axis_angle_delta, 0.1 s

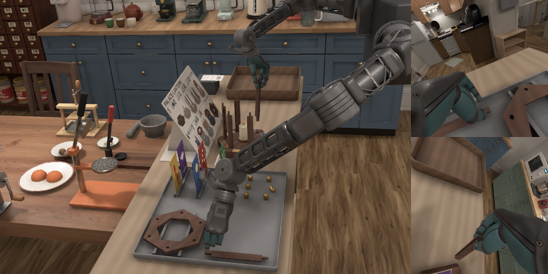R 464 -312 198, 2 43 -90, -67 -66 -33, 3, tips 15 39 125, 24 57 126, 6 57 126, -10 43 56. L 607 547 58, 24 -5 -97, -7 -100 4, 11, tips 15 -28 124, 15 -65 125, 7 -43 74, -10 -41 65. Base. Camera 435 1578 988, 13 -87 -48, -99 -11 -7

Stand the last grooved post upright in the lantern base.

right position: -0.1 -0.1 -0.4; rotation: 0.10 -0.33 0.94 3.0; gripper: 0.0; thumb: 0.1 1.4 -0.4; index: -0.1 -0.8 -0.3; middle: 0.0 -0.7 -0.3; ring: 0.0 0.0 0.0
left position: 0.2 0.0 -0.9; rotation: 0.75 -0.27 -0.60 2.5; gripper: 1.1; thumb: 0.0 0.0 0.0; index: 0.0 0.0 0.0; middle: 0.0 0.0 0.0; ring: 0.0 0.0 -0.1
base: 0.0 0.0 0.0
